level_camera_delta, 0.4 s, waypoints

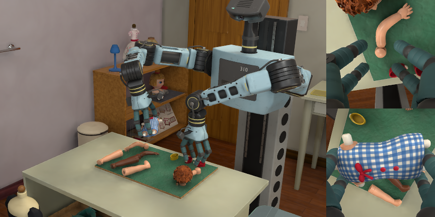R -43 561 1436, 27 96 5, -18 11 -98, 95, tips 19 -58 131, 19 54 131, -19 57 131, -19 -53 131. L 129 657 1362, 0 100 0, -67 0 75, 33, tips 19 25 131, 19 -25 131, -19 -25 131, -19 24 131. Base. Camera 733, 1 32 95, 100 -2 0

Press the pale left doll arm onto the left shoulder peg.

R525493477506543499485t499535500i502446492m502443492r502552492 L500500500500500500501t500500500i500500500m500500500r500500500 B500500500
